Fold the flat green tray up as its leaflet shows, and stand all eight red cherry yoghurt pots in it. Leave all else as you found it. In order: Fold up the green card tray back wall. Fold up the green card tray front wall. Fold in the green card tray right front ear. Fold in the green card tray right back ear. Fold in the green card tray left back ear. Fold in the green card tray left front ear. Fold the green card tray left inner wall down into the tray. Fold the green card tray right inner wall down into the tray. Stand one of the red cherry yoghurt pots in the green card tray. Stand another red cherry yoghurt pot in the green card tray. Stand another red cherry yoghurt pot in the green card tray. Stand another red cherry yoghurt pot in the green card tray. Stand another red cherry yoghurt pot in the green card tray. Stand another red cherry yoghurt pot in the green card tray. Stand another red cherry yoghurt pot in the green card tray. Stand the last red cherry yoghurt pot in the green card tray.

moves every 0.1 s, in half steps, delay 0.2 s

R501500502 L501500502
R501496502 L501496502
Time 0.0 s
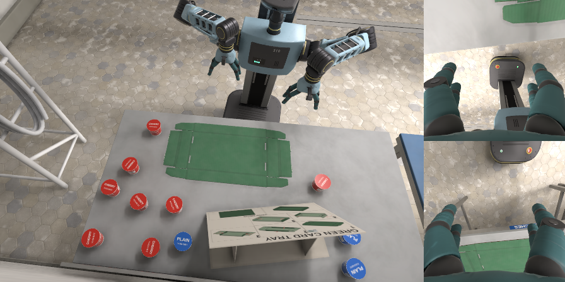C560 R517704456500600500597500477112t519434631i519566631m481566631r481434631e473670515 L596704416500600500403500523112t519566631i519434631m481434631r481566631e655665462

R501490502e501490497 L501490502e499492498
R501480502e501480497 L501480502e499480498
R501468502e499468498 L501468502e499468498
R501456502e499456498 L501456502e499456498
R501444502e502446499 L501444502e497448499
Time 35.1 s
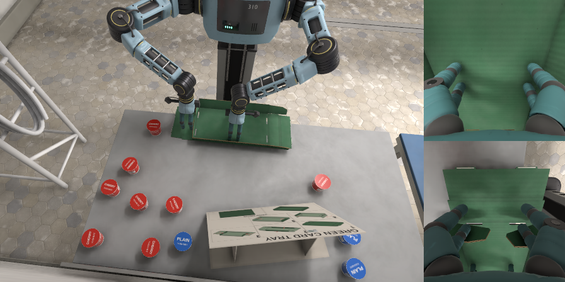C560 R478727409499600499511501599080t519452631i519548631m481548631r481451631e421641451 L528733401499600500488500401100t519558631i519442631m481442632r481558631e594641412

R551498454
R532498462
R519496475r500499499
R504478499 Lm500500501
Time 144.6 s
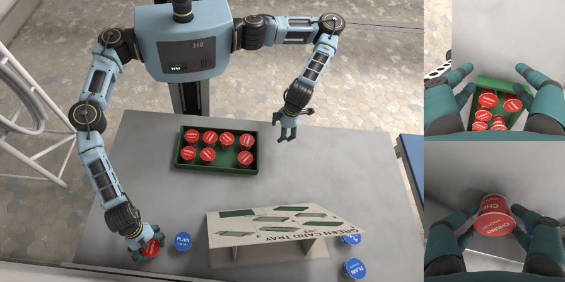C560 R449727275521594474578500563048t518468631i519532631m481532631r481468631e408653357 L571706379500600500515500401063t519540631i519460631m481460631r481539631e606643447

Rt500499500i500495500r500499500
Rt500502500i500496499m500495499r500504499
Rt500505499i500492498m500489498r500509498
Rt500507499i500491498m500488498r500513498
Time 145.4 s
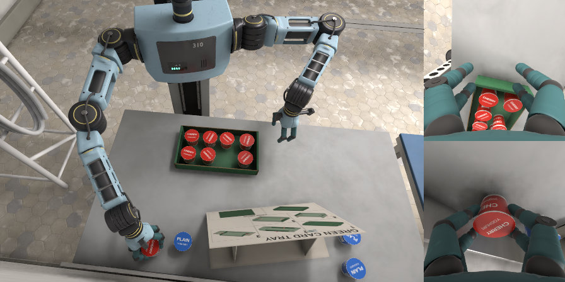C560 R449727275521594474578500563039t518472631i519527631m481527631r481473631e408653357 L571706379500600500515500401063t519540631i519460631m481460631r481539631e606643447

R498404502
R498408504e484452499
R498424504e490462500
R498452504e498474498
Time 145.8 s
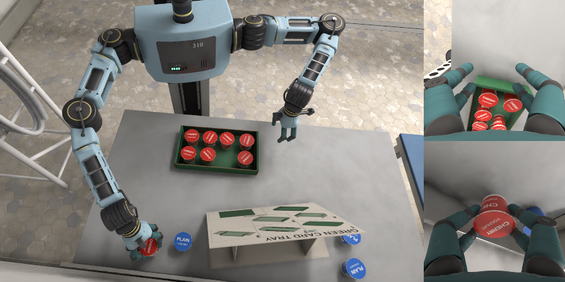C560 R449718275521594473578500563038t518473631i519527631m481527631r481473631e405648357 L571706379500600500515500401063t519540631i519460631m481460631r481539631e606643447

hold
hold
hold
hold
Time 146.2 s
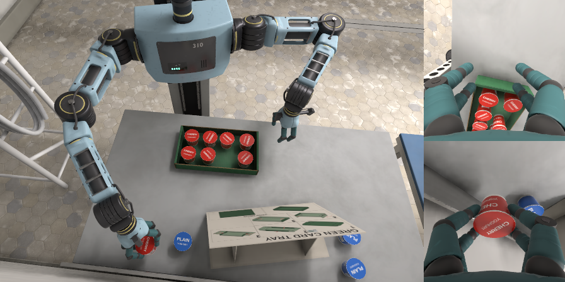C560 R449709275521594473578500563038t518473631i519527631m481527631r481473631e404643357 L571706379500600500515500401063t519540631i519460631m481460631r481539631e606643447

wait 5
R511498521500496500500
R526498541500490500500
R549498570498482500500
R568496593500476500500
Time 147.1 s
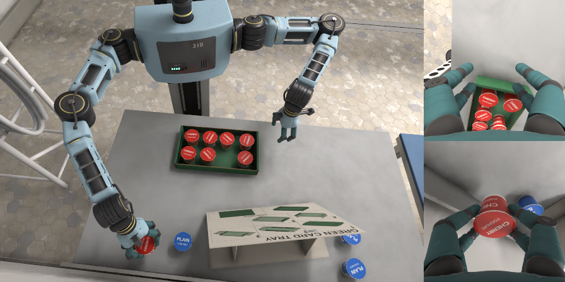C560 R450708275521594474578500563038t518473631i519527631m481527631r481473631e403643357 L571706379500600500515500401063t519540631i519460631m481460631r481539631e606643447

R583496612500470498500
R591496620500468498500
R594498626502466498500
R594498626502466500500
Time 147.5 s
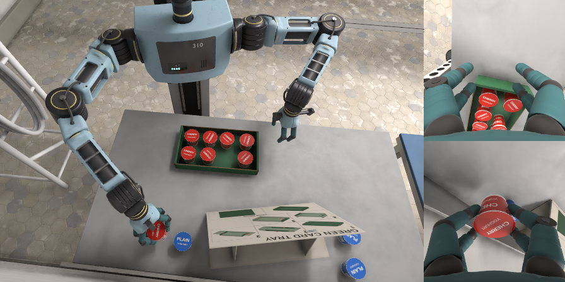C560 R457708285523594475572501570038t518473631i519527631m481527631r481473631e398640359 L571706379500600500515500401063t519540631i519460631m481460631r481539631e606643447

R594496626502466500500
R596496626502466500500e522486493
R596496628502466498500e528486491
R596496628500466498500
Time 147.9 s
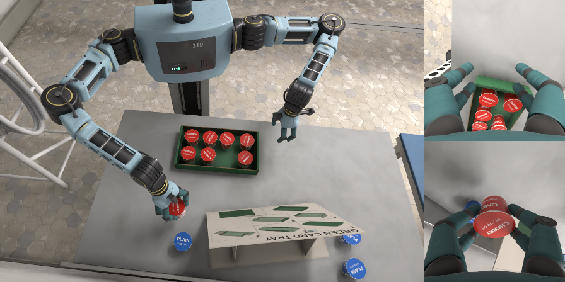C560 R473708306528594480557501582038t518473631i519527631m481527631r481473631e397638360 L571706379500600500515500401063t519540631i519460631m481460631r481539631e606643447

R594496626500466498500
R594498626502466500500
R594498626502466500500
R594498626502466500500
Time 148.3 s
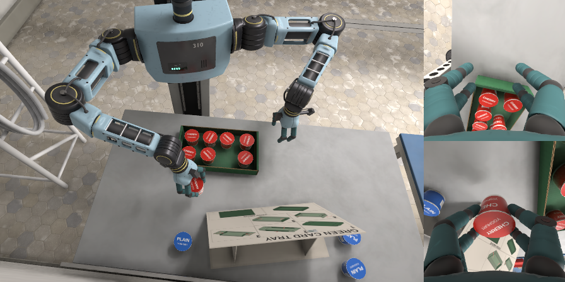C560 R489707326531594485541501591038t518473631i519527631m481527631r481473631e401636358 L571706379500600500515500401063t519540631i519460631m481460631r481539631e606643447

R594498626500466498500
R593502622500466498500
R577528606500472498500e578514494
R560556583500478500500e572526497 Le500500498
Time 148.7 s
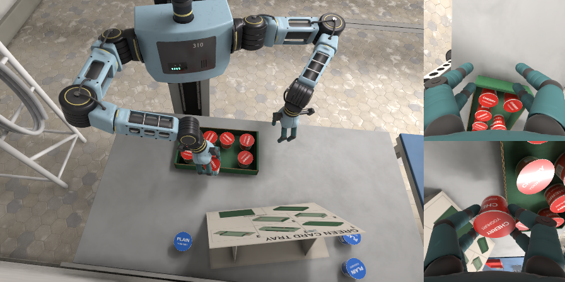C560 R504707345533594491524501597038t518473631i519527631m481527631r481473631e412635356 L571706379500600500515500401063t519540631i519460631m481460631r481539631e606643447

R536580552502486500500e552540498
R517590529e538546502
R503578512
R498562504t500504499i500493498m500495499r500506499
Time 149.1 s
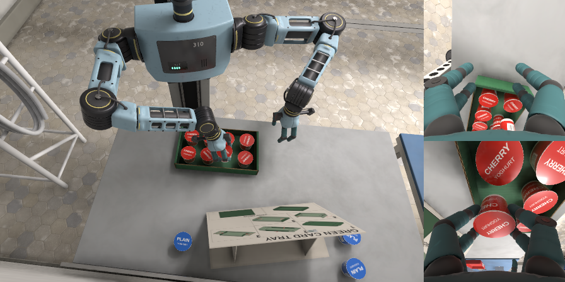C560 R515714359533594496511501599038t518473631i519527631m481527631r481473631e424639355 L571706379500600500515500401063t519540631i519460631m481460631r481539631e606642447

R498538502t500502500i500498500m500498500r500502500
R496520502t500499500i500501500m500501500r500499500
R498508502t500497500i500503500m500503500r500497500
Rt500495500i500505500m500505500r500495500
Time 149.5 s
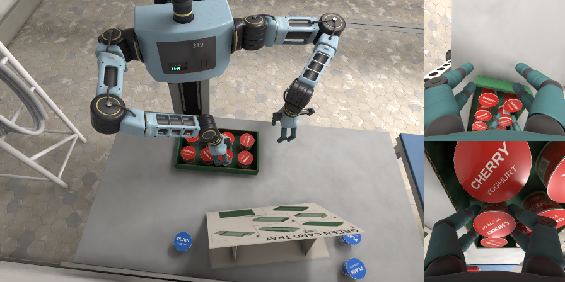C560 R516725360534594497510500600039t518472631i519528631m481527631r481473631e426644356 L571706379500600500515500401063t519540631i519460631m481460631r481539631e606643447

Rt500489500i500511500m500510500r500490500
Rt500492500i500509500
Ri500506500m500506500r500494500
Ri500502500
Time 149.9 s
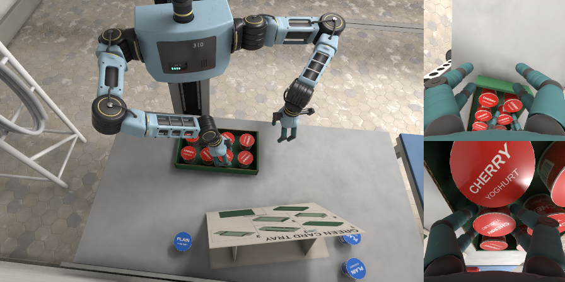C560 R516726360534594497510500600050t518467631i519533631m481532631r481468631e427645356 L571706379500600500515500401063t519540631i519460631m481460631r481539631e606643447

Rt500497500
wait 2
R498480500t501496500
R496458500
R492426502
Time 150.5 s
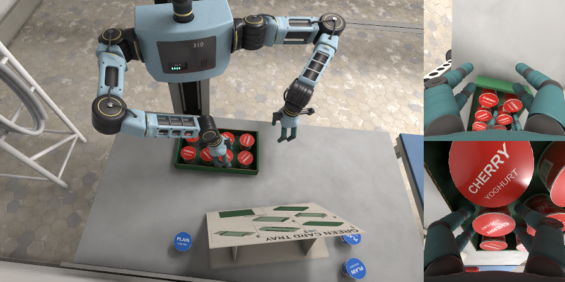C560 R516726361534594497510500600058t518463631i519538631m481538631r481462631e427645356 L571706379500600500515500401063t519540631i519460631m481460631r481539631e606643447

R480408507t500494500i500506500m500506500r500494500
R451404514t499490500i500512500m500512500r500488500
R419414522
R391428529e391452513
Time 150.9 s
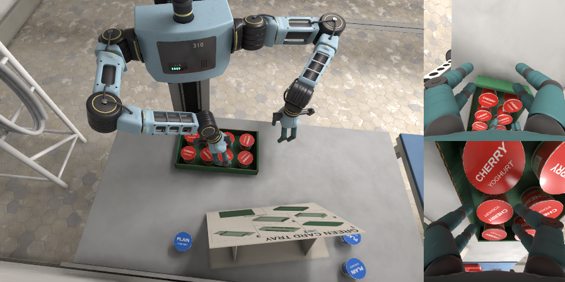C560 R515718361534594497510500599064t519459631i519539631m481539631r481461631e424640355 L571706379500600500515500401063t519540631i519460631m481460631r481539631e606643447

R374438532t500498500e375454524
R370444534
R374450534
R393458529
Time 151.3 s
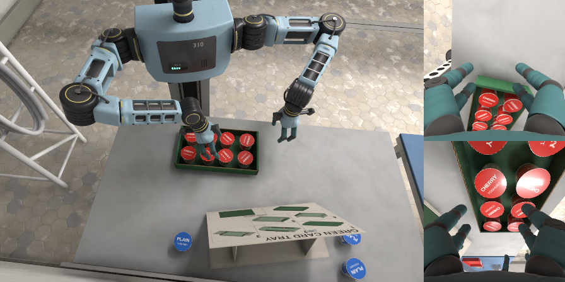C560 R504706363534594496510500599082t518450631i519549631m481549631r481451631e409633357 L571706379499600500515500401063t519540631i519460631m481460631r481539631e606642447

R415468524
R445480516
hold
R488496505500500500500
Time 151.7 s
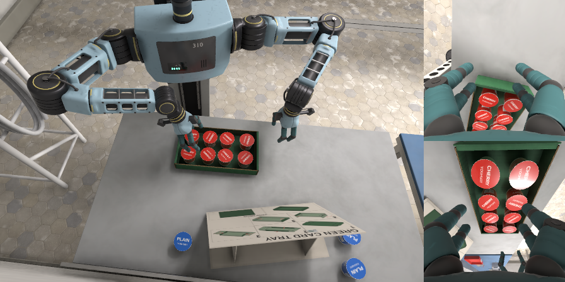C560 R484698368534594496510500599084t518450631i519550631m481550631r481450631e391629363 L571706379499600500515500401063t519540631i519460631m481460631r481539631e606643447

hold
R498500502
L498498502
R498500502
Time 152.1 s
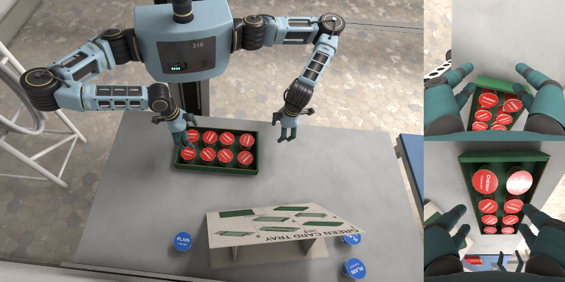C560 R480697369534594496510500600084t518450631i519550631m481550631r481450631e387629365 L571706379500600500515500401063t519540631i519460631m481460631r481539631e606643447

hold
hold
hold
hold
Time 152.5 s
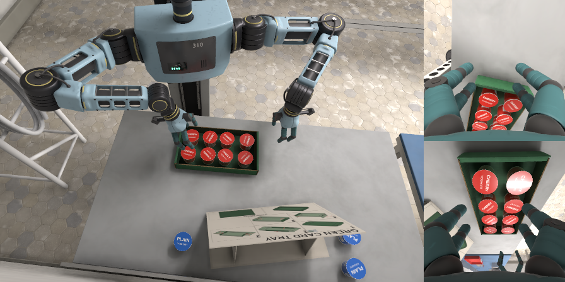C560 R480697369534594496510500600084t518450631i519550631m481550631r481450631e387629365 L571706379500600500515500401063t519540631i519460631m481460631r481539631e606643447

hold
hold
hold
hold
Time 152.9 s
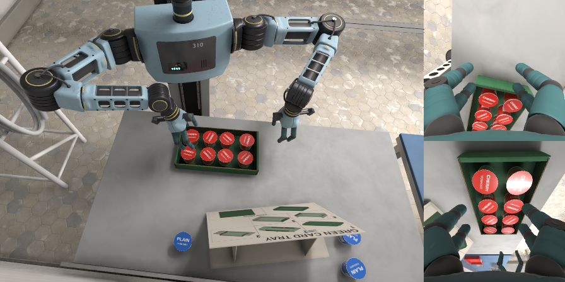C560 R480697369534594496510500600084t518450631i519550631m481550631r481450631e387629365 L571706379500600500515500401063t519540631i519460631m481460631r481539631e606643447

done
